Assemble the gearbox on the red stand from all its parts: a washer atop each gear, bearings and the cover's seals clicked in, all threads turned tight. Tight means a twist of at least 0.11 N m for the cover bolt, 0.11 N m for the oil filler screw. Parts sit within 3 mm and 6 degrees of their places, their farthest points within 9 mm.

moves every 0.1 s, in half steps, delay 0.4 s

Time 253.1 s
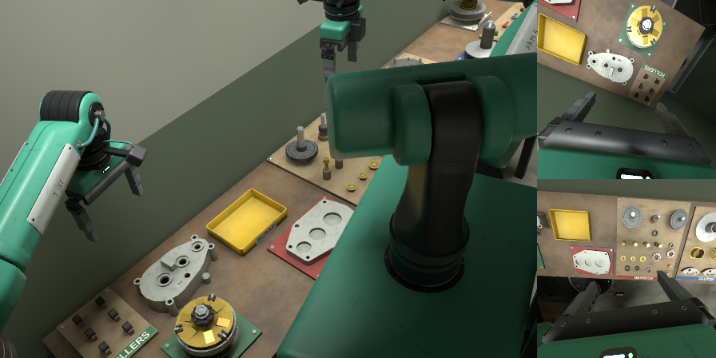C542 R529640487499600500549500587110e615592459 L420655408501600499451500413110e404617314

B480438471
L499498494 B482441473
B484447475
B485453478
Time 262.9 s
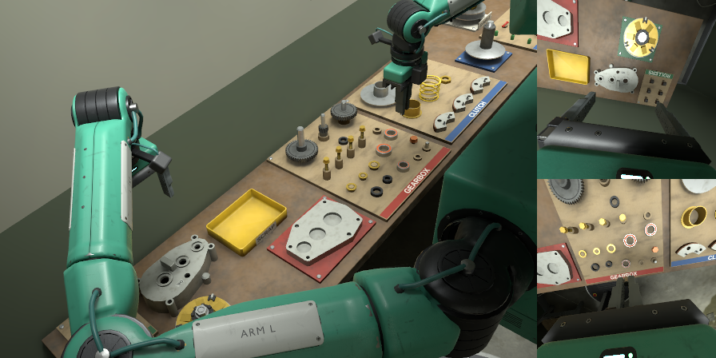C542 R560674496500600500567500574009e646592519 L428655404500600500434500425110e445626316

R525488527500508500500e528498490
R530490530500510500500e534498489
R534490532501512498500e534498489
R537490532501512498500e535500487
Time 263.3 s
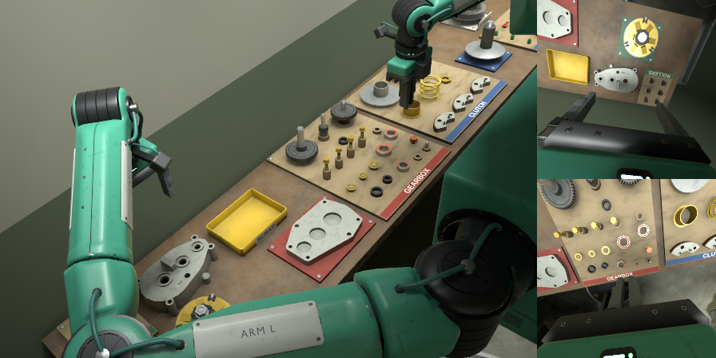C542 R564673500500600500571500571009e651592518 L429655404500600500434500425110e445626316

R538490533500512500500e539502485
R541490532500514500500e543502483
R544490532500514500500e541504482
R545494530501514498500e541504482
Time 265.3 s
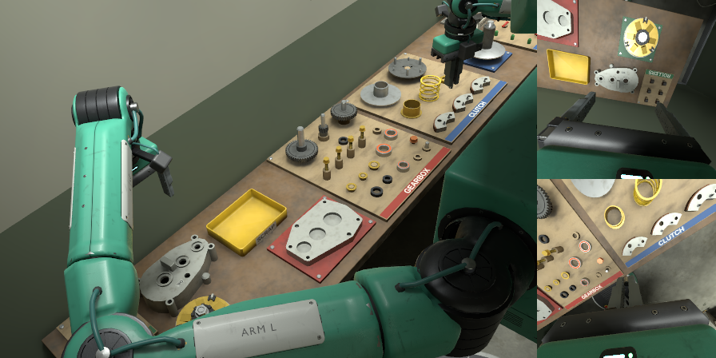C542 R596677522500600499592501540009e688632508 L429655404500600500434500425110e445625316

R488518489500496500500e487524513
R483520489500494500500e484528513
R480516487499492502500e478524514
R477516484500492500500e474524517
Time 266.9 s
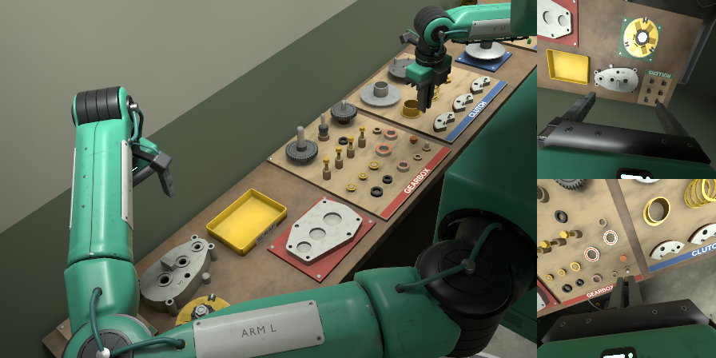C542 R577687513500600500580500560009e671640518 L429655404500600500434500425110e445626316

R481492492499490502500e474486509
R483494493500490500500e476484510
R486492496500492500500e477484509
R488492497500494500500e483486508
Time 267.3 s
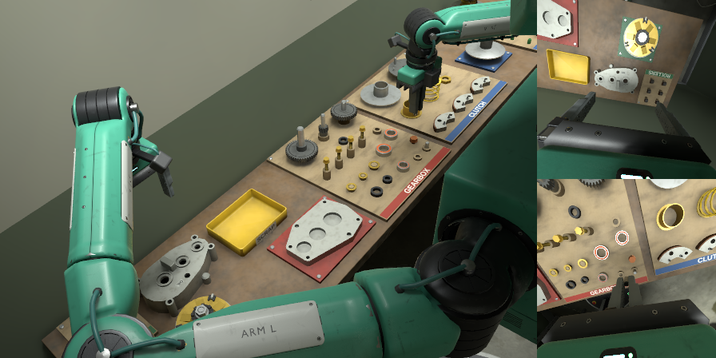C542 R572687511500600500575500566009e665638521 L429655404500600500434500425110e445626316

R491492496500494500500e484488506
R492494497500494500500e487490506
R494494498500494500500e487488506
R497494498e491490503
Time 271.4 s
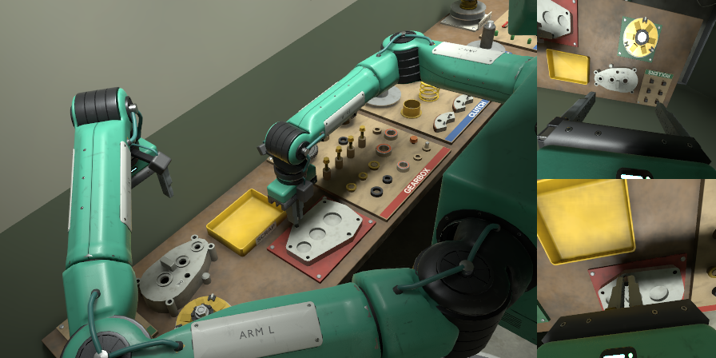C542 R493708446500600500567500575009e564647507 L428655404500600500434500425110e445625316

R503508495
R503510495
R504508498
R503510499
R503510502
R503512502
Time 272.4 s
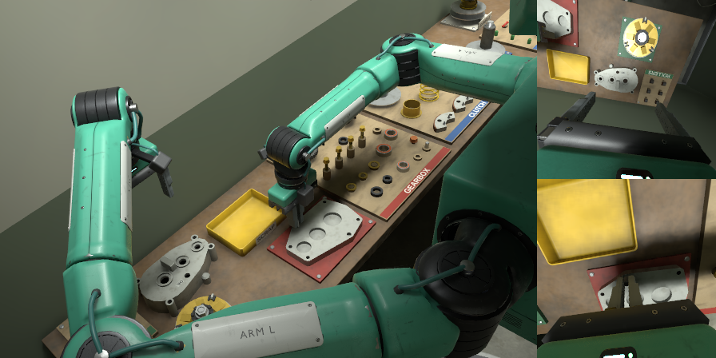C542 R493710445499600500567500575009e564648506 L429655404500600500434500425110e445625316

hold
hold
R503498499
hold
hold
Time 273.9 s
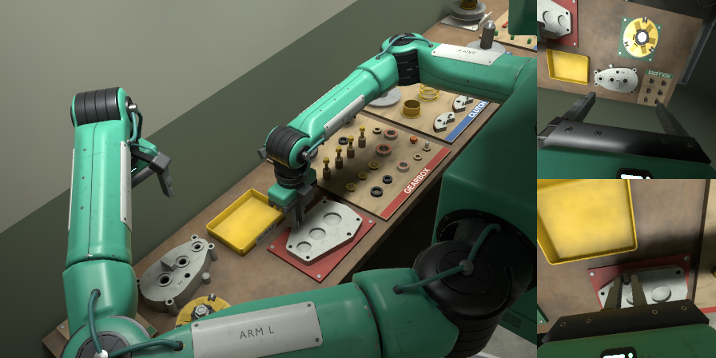C542 R493709445500600500567500575018e564648506 L428655404500600500434500425110e445625316

hold
hold
hold
hold
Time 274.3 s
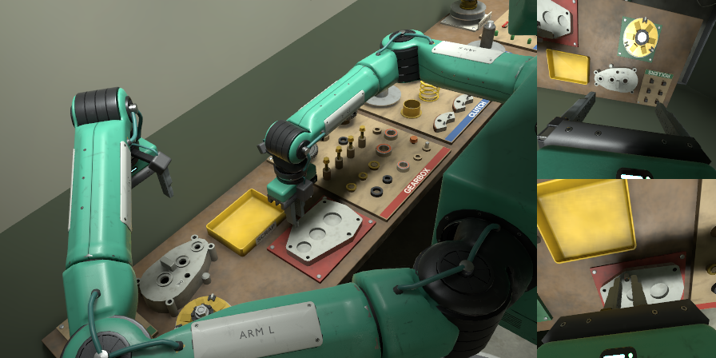C542 R493706445499600501567500574018e564646506 L428655404500600500434500425110e445625316

R503506499
R503514499
R503522499
R502524501
R502534501
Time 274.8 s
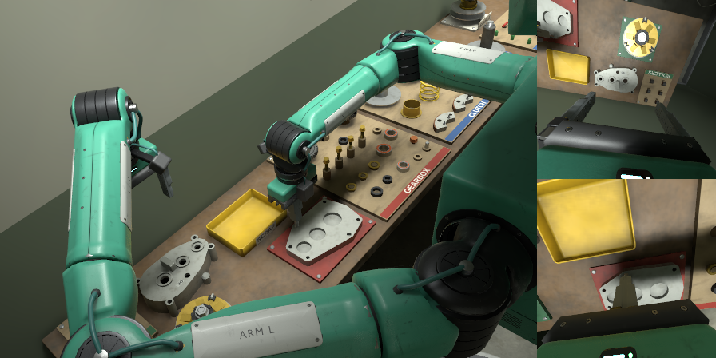C542 R493706445499600501567500574000e564646506 L428655404500600500434500425110e445625316

R502540501
R502540501
hold
hold
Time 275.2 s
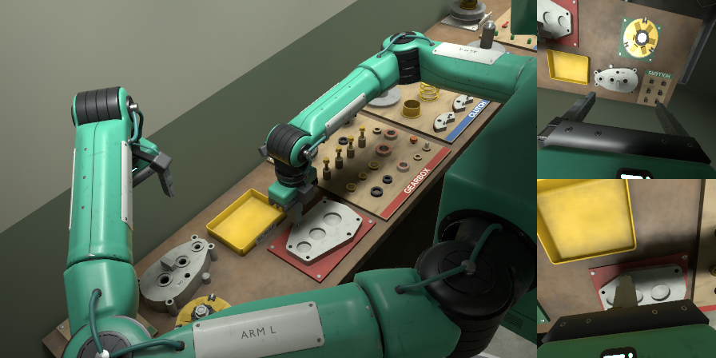C542 R493708445499600501567500574000e564647506 L429655404500600501434500425110e445625316

R502516501
R507494504
R528478519
R557466538
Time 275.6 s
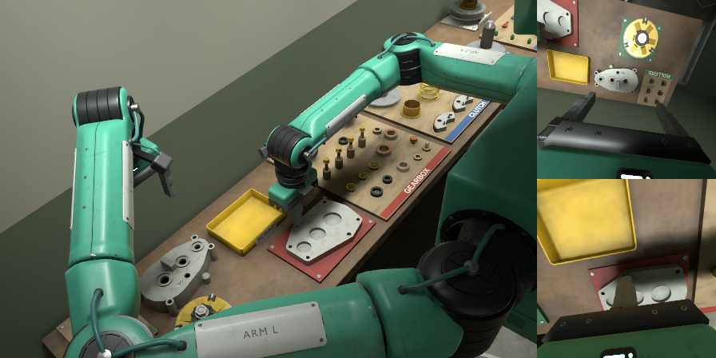C542 R493709445499600501567500574000e564648506 L429655404500600501434500425110e445626316

R583468556
R595478563
R599488568
R596492569498500499526
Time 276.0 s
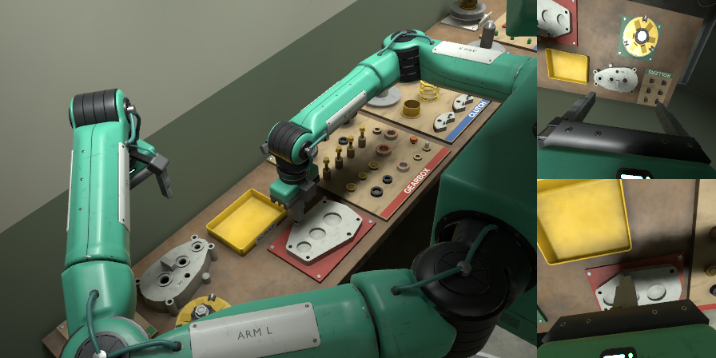C542 R498706448499600501567500574000e569646510 L428656404500600500434501425110e445626316

R596494569
R599494568
R599496568
R597498567
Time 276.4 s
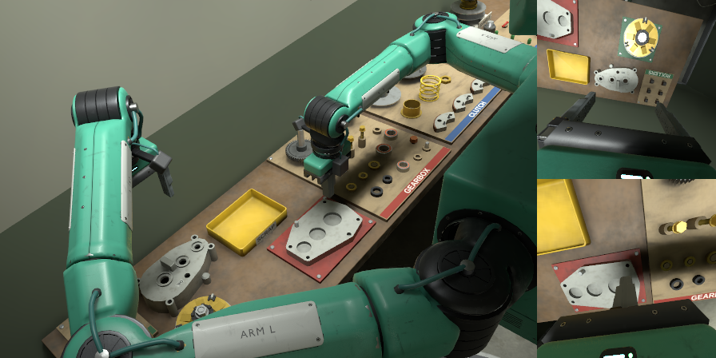C542 R515703460499600501567500574000e584644519 L428655404500600500434500425110e445625316

R596500569
R597500567
R597500567
R597502567
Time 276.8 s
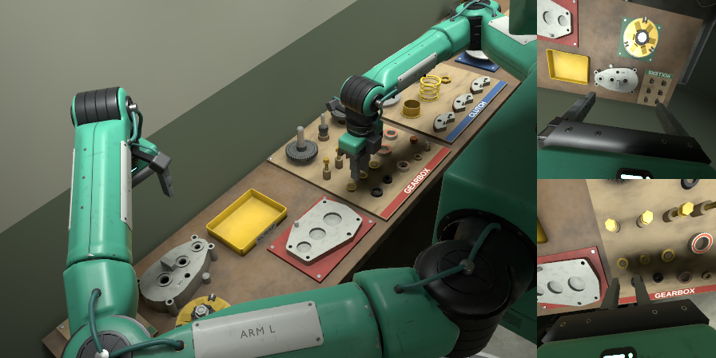C542 R535702475499600500567501574026e609642527 L428655404500600500434500425110e445626316

R596504569e624482477
R594506568e621478470
R590508563
R582512557
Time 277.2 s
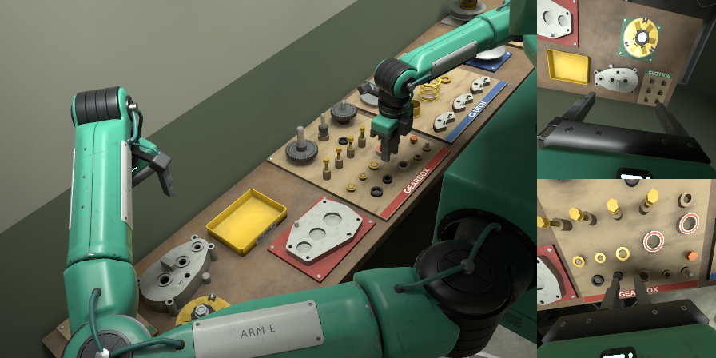C542 R555702489499600500567501574026e637640529 L429655404500600500434500425110e445626316

R562516544
R542518528
R520512513
hold
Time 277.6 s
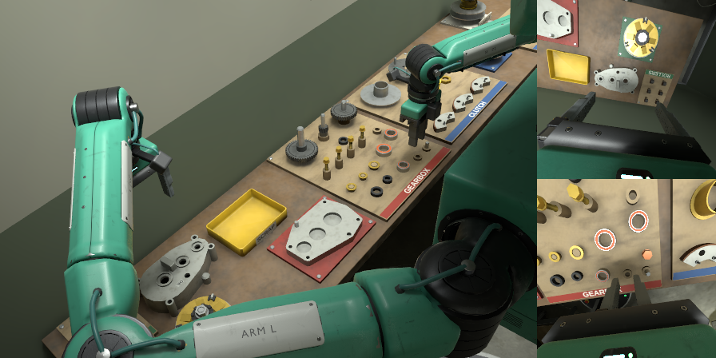C542 R575704503499600500567500574026e663637522 L429655404500600500434500425110e445626316

hold
hold
hold
hold
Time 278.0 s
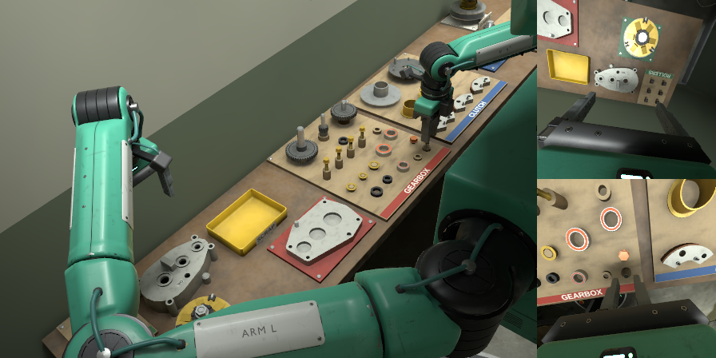C542 R582707509499600500567500574026e674636517 L429655404500600500434500425110e445626316

R499500497
hold
hold
hold
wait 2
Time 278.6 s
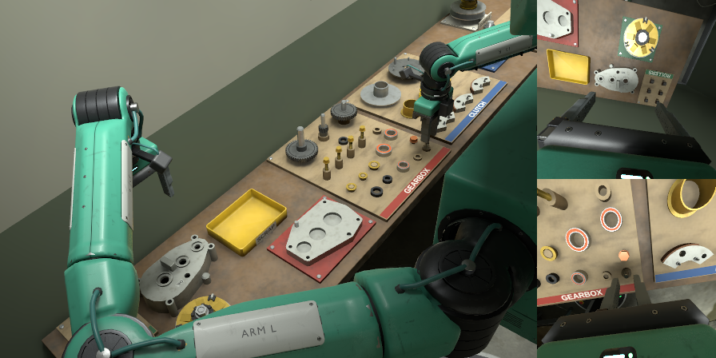C542 R582707509500600500567500574026e674636517 L429655404500600500434500425110e445626316

hold
hold
R501506498
R501520498
R500530500
R500528500
R500518500500500500474
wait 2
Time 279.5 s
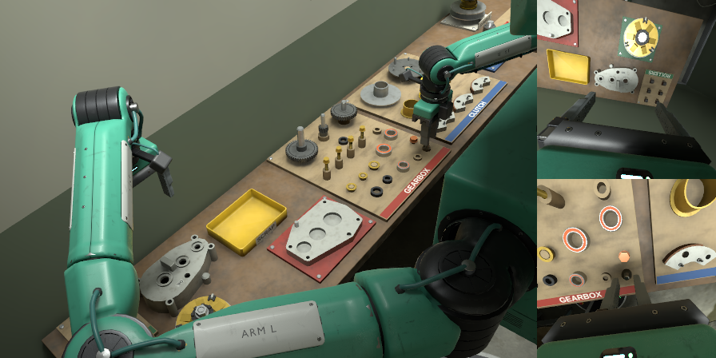C542 R582710509500600500567500574026e673636517 L429655404500600500434500425110e445626316

hold
hold
hold
R499490494
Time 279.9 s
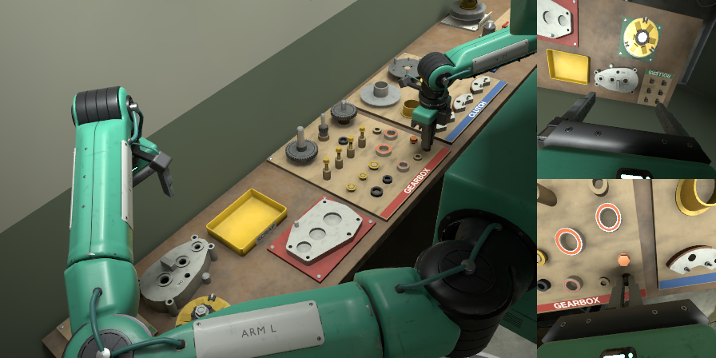C542 R582714509500600500567500574009e672638518 L429655404500600500434500425110e445626316

R493472488
R478462468
R457462442
R440472424
R433478417
R431484416
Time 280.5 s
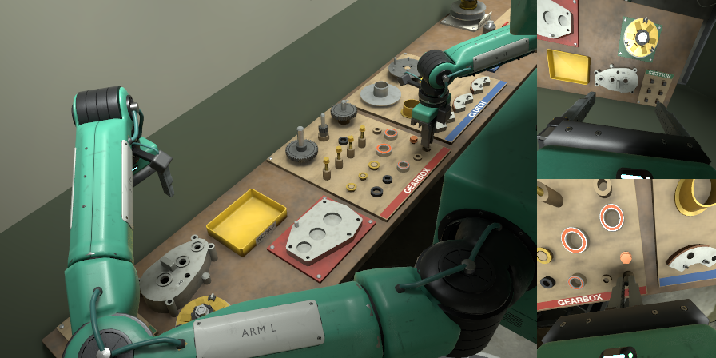C542 R581710508500600500567500574009e672637518 L429655404500600500434500425110e445626316

R432488414
R432490414
R432492414
R434494415
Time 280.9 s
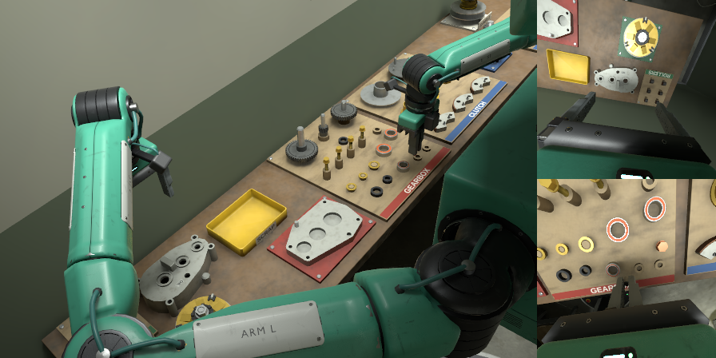C542 R568705492500600500567500574009e658639524 L428655404500600500434500425110e445626316

R434496415
R432498414
R432498414
R433500417
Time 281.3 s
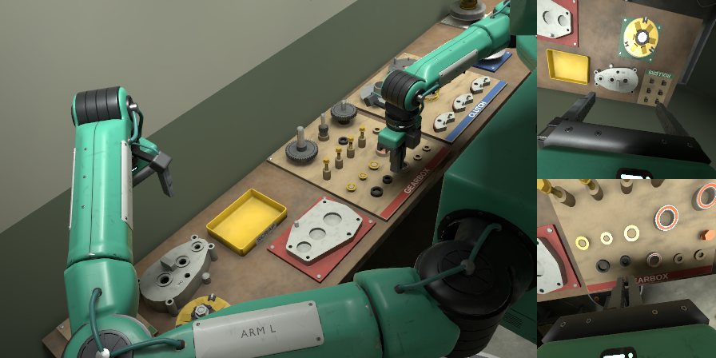C542 R553703474500600500567500574009e632644529 L428655404500600500434500425110e445626316

R433502417
R435504418
R441508422
R453512437
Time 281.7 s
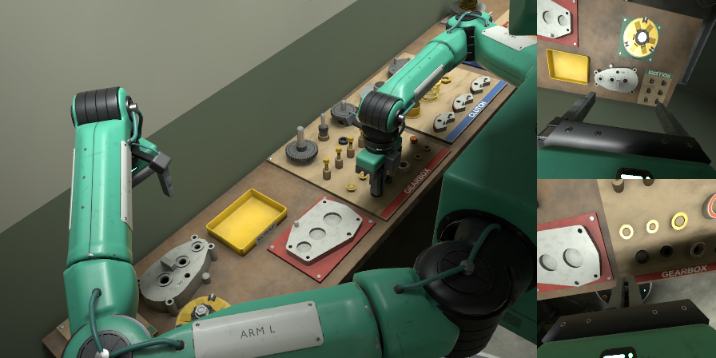C542 R537703454500600500567500574009e599649524 L428655404500600500434500425110e445626316

R468518457
R484514477
R496508492
hold
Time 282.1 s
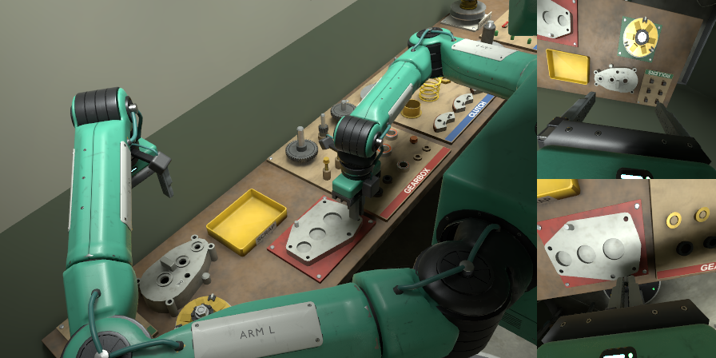C542 R525705440500600500567500574009e582652517 L428655404500600500434500425110e445626316

R503498502500498500500
hold
hold
R503498499
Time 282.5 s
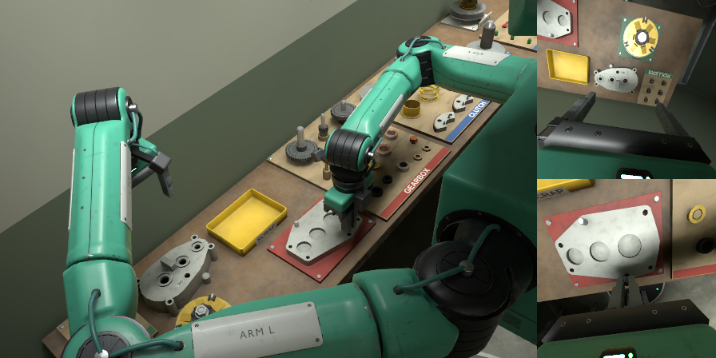C542 R522707436500600500567500574009e575654512 L428655404500600500434500425110e445626316

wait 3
R503502499
R503508499
R503512499
R503512499
R503512499
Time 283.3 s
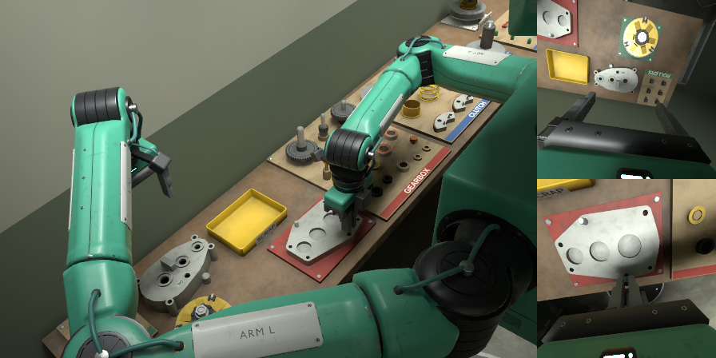C542 R522707436500600500567500575009e575654512 L428655404500600500434500425110e445626316

R503512499
R503510499
hold
hold
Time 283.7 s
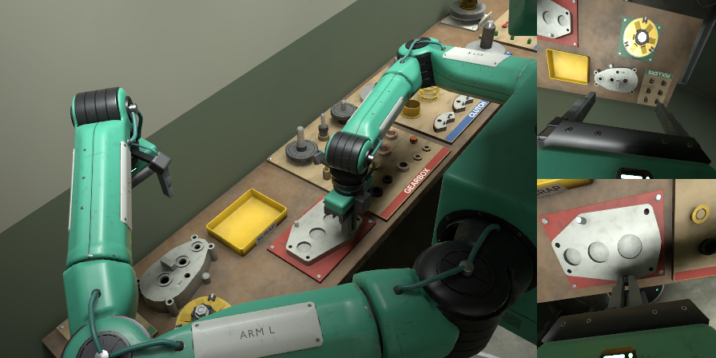C542 R522710436500600500567500575009e575656512 L428655404500600500434500425110e445626316

R502498501
hold
hold
hold
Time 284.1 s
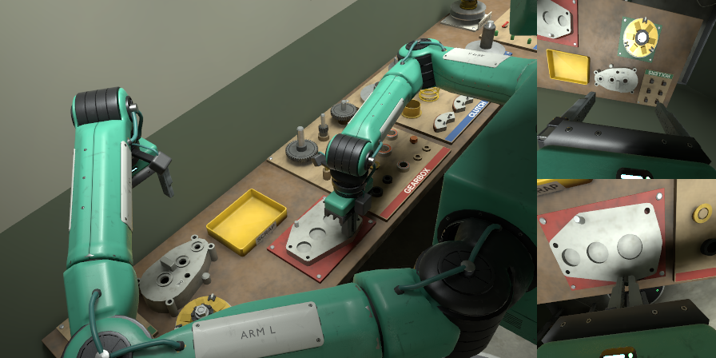C542 R522710436499600500567500575009e575656512 L428655404500600500434500425110e445626316

R502498501502500501510
R502498501502500501509
hold
hold
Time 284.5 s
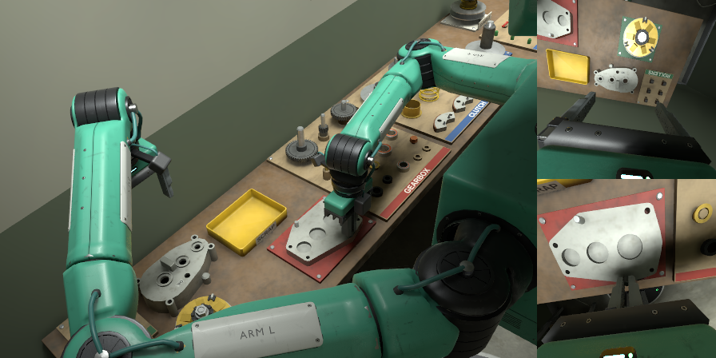C542 R522710436500600500567500575009e575656512 L428655404500600500434500425110e445626316

R503494499
R503480499
R503472499
R503480499
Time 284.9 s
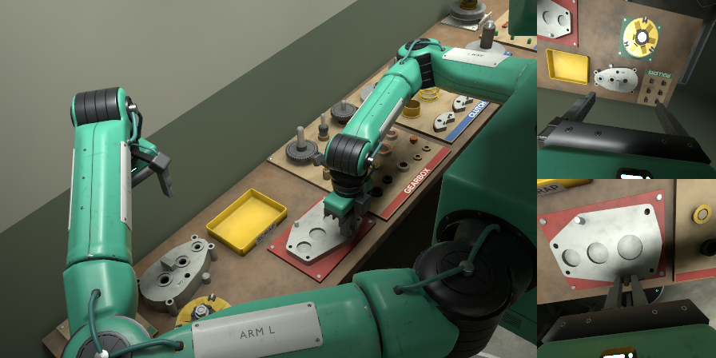C542 R522710436500600500567500575018e575656512 L428655404500600500434500425110e445626316

R503492499
hold
R503498499500500500483
hold
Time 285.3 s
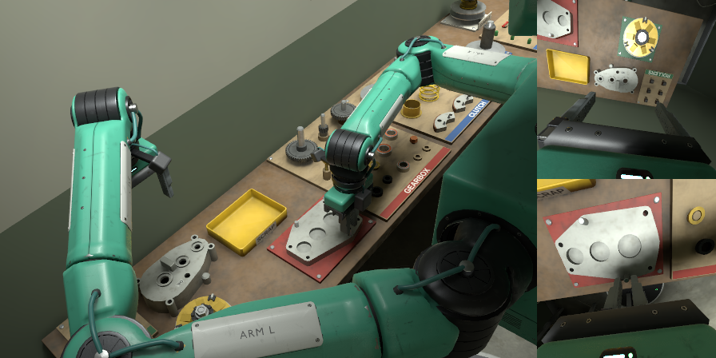C542 R522707436500600500567500575018e575654512 L428655404500600500434500425110e445626316

hold
hold
R503502499
R503512499
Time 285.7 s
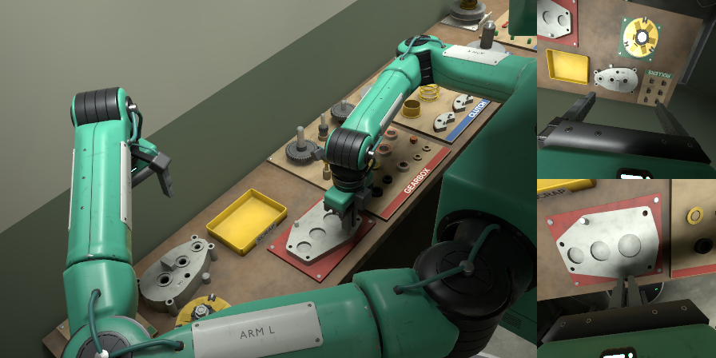C542 R522706436500600500566500575000e574654512 L428655404500600500434500425110e445626316

R503520499
R502524501
R503530502
R503538502
R503540502
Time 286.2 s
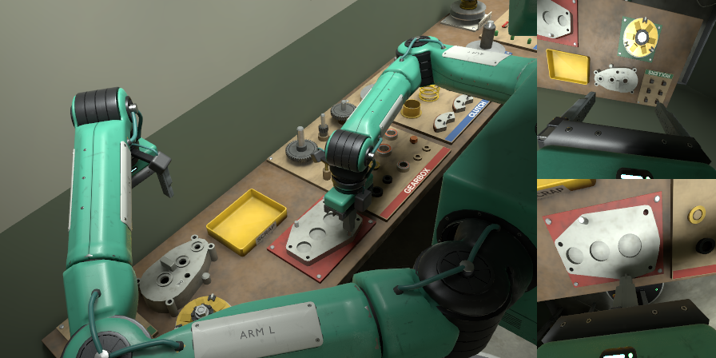C542 R522708435500600500566500575000e574654512 L428655404500600500434500425110e445626316

R502538501
hold
hold
R502514501
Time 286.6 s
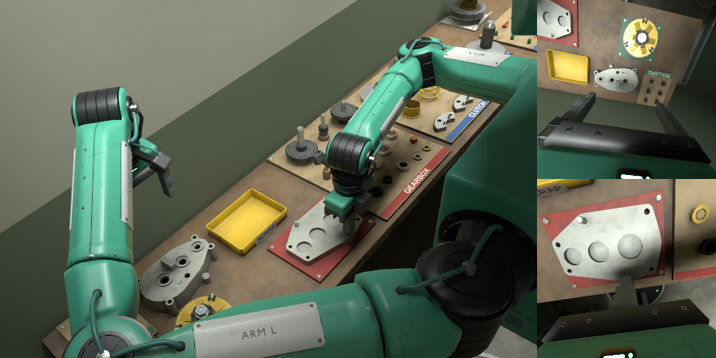C542 R522709435499600501566500575000e575655512 L429655404500600501434500425110e445626316

R507492504
R521476526
R540464548
R559468571
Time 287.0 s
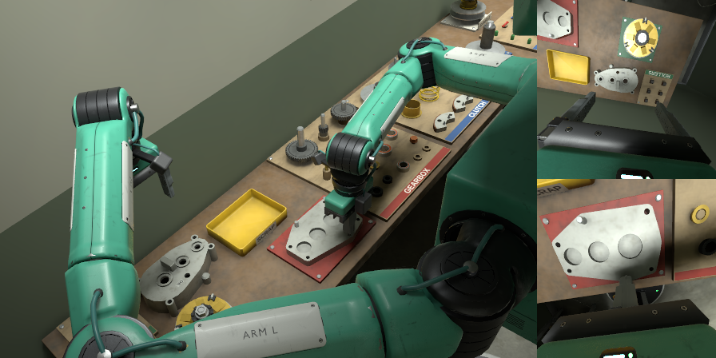C542 R522709435499600501566500575000e575655512 L429655404500600500434500425110e445626316

R569482584499500502540
R570492593500500500540
R569496592500500500540
R569498592500500500527
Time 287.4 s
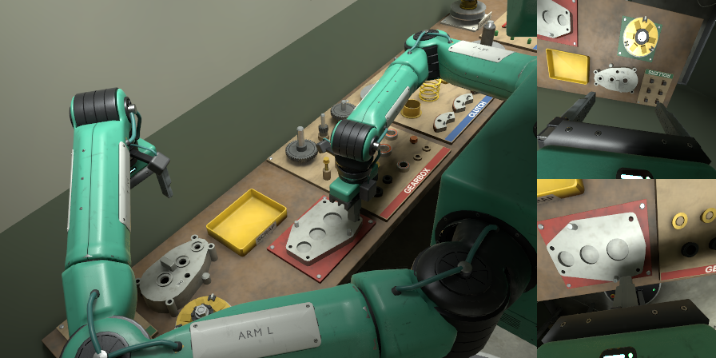C542 R527705442500600501566500575000e580653516 L428655404500600500434501425110e445626316

R570500590
R571504591
R570508590
R565514587
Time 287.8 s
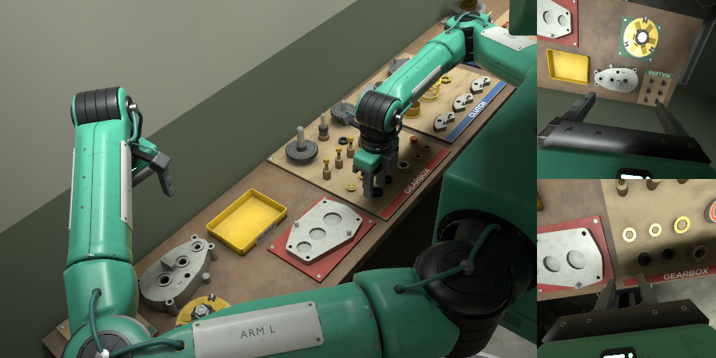C542 R541703461499600500566501575048e604649526 L428655404500600500434500425110e445626316

R557518577
R541522557
R527524535
R513516513
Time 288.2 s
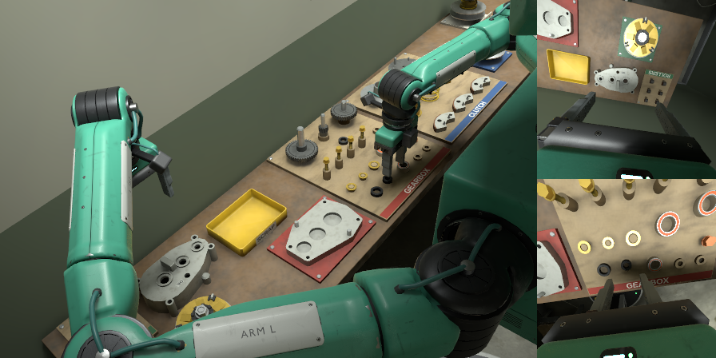C542 R555704480499600500566501575048e633645528 L429655404500600500434500425110e445626316

hold
hold
hold
R500504500
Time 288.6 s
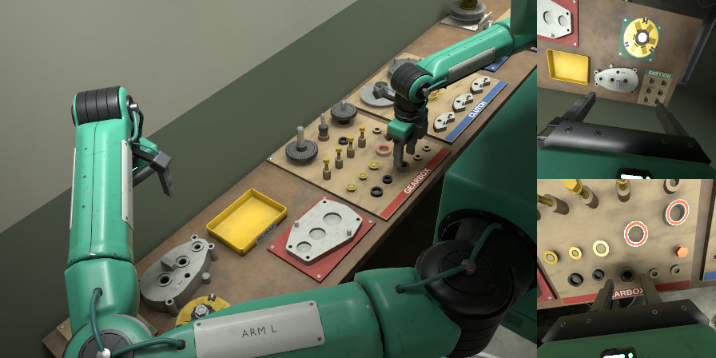C542 R563709491499600500566500575048e649644526 L429655404500600500434500425110e445626316

R500516500
R500524500
R501524498
R501516498500502500470
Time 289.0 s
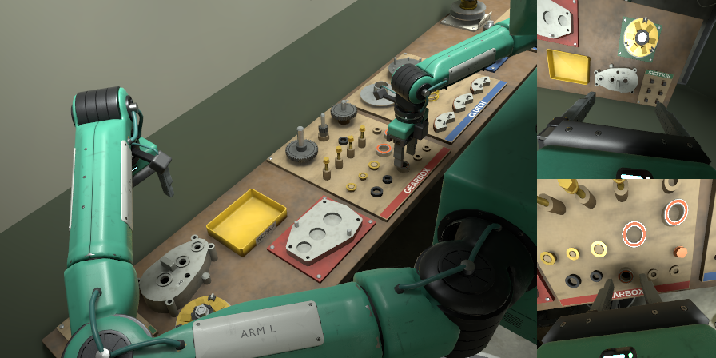C542 R563709491499600500566500575048e650644526 L429655404500600500434500425110e445626316

hold
hold
hold
hold
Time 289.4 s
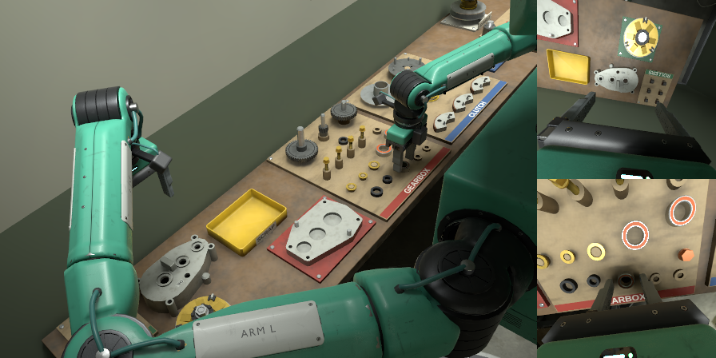C542 R563714492499600500566500575048e649646526 L429655404500600500434500425110e445626316

hold
R496490492
R487472484
R465462467
R439464444
R424474427
R418480421
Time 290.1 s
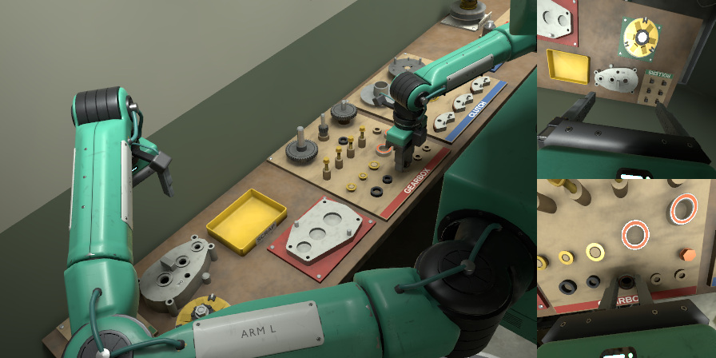C542 R563714491500600500567500574031e649646526 L429655404500600500434500425110e445626316

R416484420
R415486419
R418490418
R416494417
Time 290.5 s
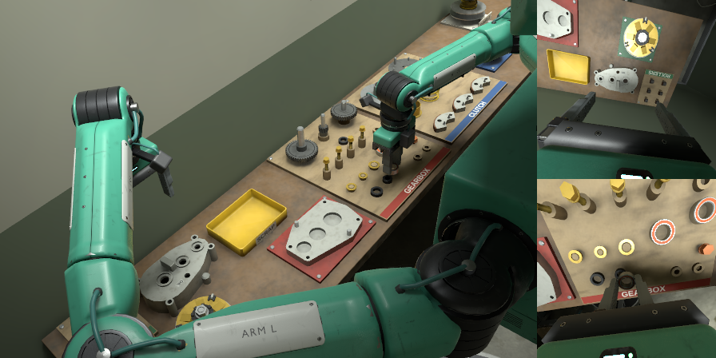C542 R551707481500600500567500574031e632648528 L429655404500600500434500425110e445626316

R416496420
R416496420
R416498420
R416500420
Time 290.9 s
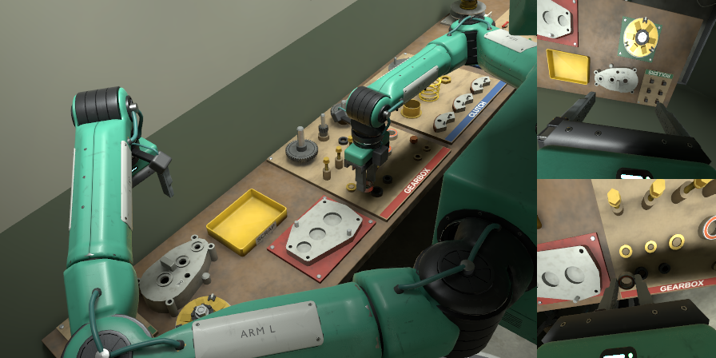C542 R533705464500600500567500574031e604652525 L428655404500600500434500425110e445626316

R420504422
R425508426
R437512439
R456516458
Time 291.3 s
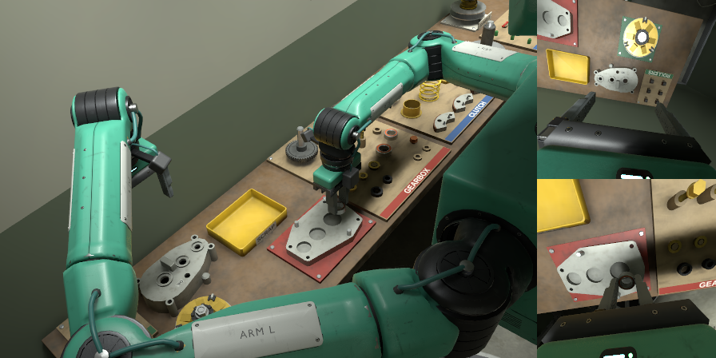C542 R515704447500600500567500574031e579654515 L428655404500600500434500425110e445626316

R477516477
hold
hold
hold
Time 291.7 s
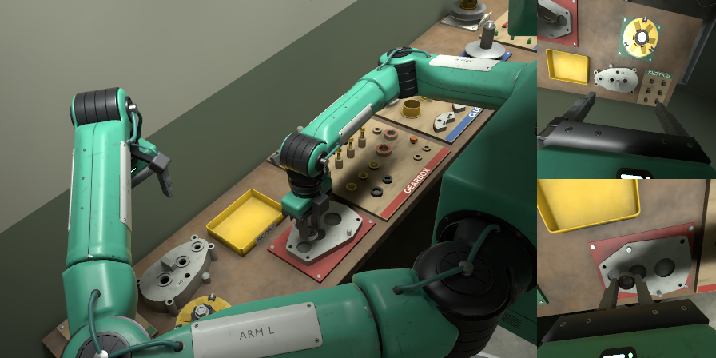C542 R499706432500600500567500574031e561655502 L428655404500600500434500425110e445626316

hold
hold
hold
hold
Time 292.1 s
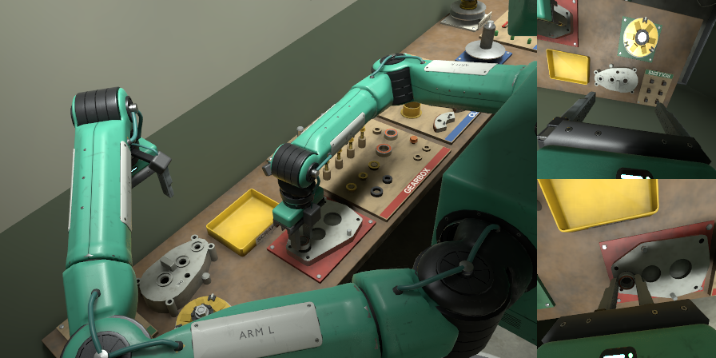C542 R496708429500600500567500574031e558656499 L428655404500600500434500425110e445626316

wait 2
R504504501
R504510501
R504512501
R503512499
R503514499
